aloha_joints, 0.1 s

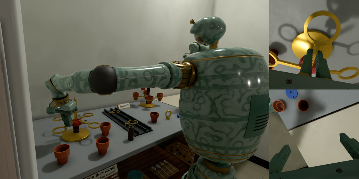R joints 131 59 -95 107 -118 132 -88, 453 -298 317, 1 0 -100, 100 0 1, 110. L joints 112 97 -110 77 131 -88 -43, 378 638 92, 19 -19 -96, 72 69 0, 9. Torso joints 255. Base. Camera -361 701 408, 85 -49 -20, -49 -87 4
[1.948, 1.695, -1.922, 1.352, 2.289, -1.533, -0.758, 0.08, 2.278, 1.026, -1.656, 1.870, -2.054, 2.295, -1.532, 1.00, 0.255, 0.000, 0.000, 0.000]

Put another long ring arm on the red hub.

[1.946, 1.692, -1.923, 1.350, 2.290, -1.531, -0.759, 0.22, 2.278, 1.026, -1.656, 1.870, -2.054, 2.296, -1.532, 1.00, 0.255, 0.000, 0.000, 0.000]
